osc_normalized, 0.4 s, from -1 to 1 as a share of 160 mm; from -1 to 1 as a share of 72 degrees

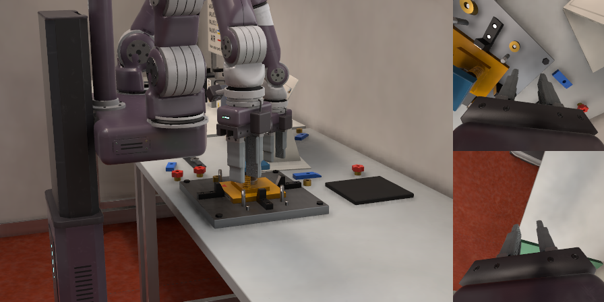R 108 -475 231, 0 -1 -100, 87 49 0, 34. L 405 115 85, -1 0 -100, 86 51 -1, 42. Base. Camera -306 -1620 592, 30 92 -26, 95 -32 -1

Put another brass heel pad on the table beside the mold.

[0.006, -0.002, -0.002, 0.000, 0.000, 0.000, 0.27, 0.357, -0.128, -0.122, 0.003, -0.001, 0.419, 0.11, 0.000, 0.000, 0.000]
